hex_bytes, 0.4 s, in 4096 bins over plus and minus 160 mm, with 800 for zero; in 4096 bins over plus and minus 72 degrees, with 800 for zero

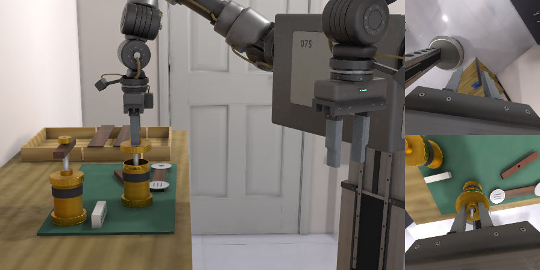R -165 307 1281, 0 100 0, -6 0 100, 27. L 223 219 795, 0 100 0, -85 0 -53, 43. Base. Camera 483, 0 23 97, 100 0 0

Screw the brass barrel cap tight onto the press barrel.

8057FF984800800800DED8008008008008008009AE800800800
